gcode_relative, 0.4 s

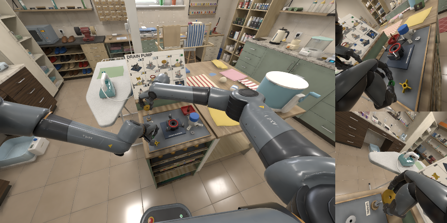R 660 64 133, 0 0 -100, 57 82 0, 37, tips 17 20 123, 26 73 125, 6 73 124, -13 42 57. L 477 41 66, 0 0 -100, -88 48 1, 4, tips 17 -32 108, 25 -60 108, 6 -46 63, -14 -43 56. Base. Head -6 46. Camera 131 -8 618, 70 -8 -71, -11 -99 0

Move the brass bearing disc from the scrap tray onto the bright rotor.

T1 G91 G1 X-1.5 Y6.4 Z-0.2 A0.3 B-0.1 C0.7 S22.3
T2 G91 G1 X0.0 Y0.0 Z0.0 A0.0 B0.0 C0.0 S0.0
